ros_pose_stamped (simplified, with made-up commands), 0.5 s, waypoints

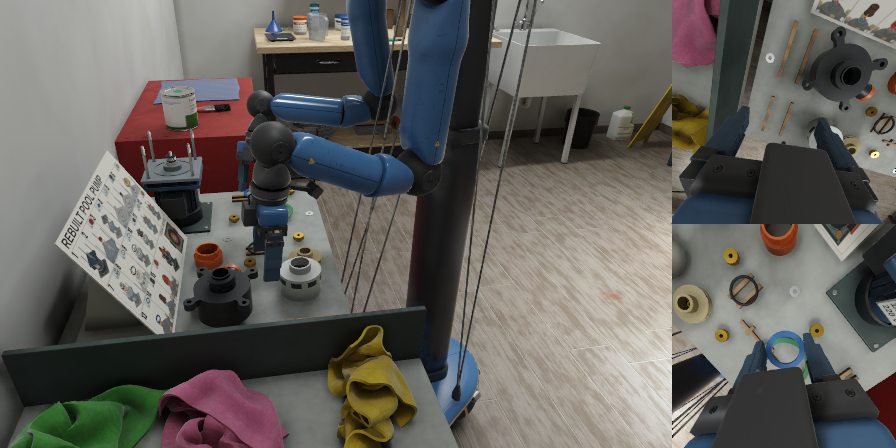R 356 -195 114, 21 27 -94, 78 -62 0, 53. L 409 264 193, 11 2 -99, 0 -100 -2, 94. Base. Camera 534 1042 724, -28 -82 -50, -95 31 1
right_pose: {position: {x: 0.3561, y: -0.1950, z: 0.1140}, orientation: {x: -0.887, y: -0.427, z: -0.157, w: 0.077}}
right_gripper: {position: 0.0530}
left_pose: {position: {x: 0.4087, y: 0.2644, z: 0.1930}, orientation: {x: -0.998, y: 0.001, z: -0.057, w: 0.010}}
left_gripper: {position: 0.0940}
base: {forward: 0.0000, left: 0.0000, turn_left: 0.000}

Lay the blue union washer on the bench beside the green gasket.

right_pose: {position: {x: 0.3562, y: -0.1948, z: 0.1140}, orientation: {x: -0.887, y: -0.428, z: -0.157, w: 0.077}}
right_gripper: {position: 0.0472}
left_pose: {position: {x: 0.4088, y: 0.2645, z: 0.1929}, orientation: {x: -0.998, y: 0.001, z: -0.058, w: 0.010}}
base: {forward: -0.0034, left: 0.0157, turn_left: -0.275}
